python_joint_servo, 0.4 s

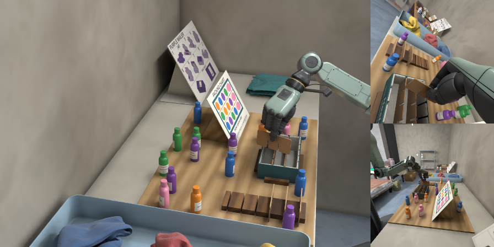R joints 43 4 111 37 -88 -61, 505 -217 145, 16 -7 -98, 91 39 12, 0, tips 20 49 148, 22 65 150, 9 54 76, -13 52 67. Torso joints 718. Base. Camera 1314 937 908, -35 -82 -46, -92 39 0
arm.servo_j([0.755, 0.062, 1.943, 0.637, -1.531, -1.066])
arm.gripper.move(0.000)
arm.move_thumb(0.020, 0.049, 0.148)
arm.move_index(0.022, 0.065, 0.150)
arm.move_middle(0.009, 0.054, 0.076)
arm.move_ring(-0.013, 0.052, 0.067)
torso.move(0.718)
base.move(0.000, 0.000, 0.000)

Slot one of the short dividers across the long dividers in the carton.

arm.servo_j([0.962, 0.168, 1.803, 0.807, -1.843, -1.457])
arm.move_thumb(0.021, 0.060, 0.145)
arm.move_index(0.024, 0.054, 0.146)
arm.move_middle(0.009, 0.053, 0.077)
